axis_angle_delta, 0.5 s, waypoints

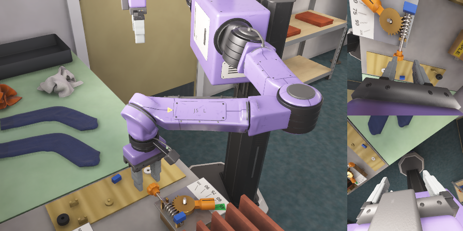R 352 70 364, 0 0 -100, 0 -100 0, 94. L 382 479 129, 0 0 -100, 88 47 0, 42. Base. Camera 419 1063 749, -15 -80 -58, -98 18 0

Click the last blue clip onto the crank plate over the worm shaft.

right position: 0.0 0.0 0.0; rotation: 0.85 0.53 0.05 0.1
left position: 7.6 -11.9 -1.6; rotation: -0.06 -0.04 1.00 5.4
base: 0.0 0.0 0.0
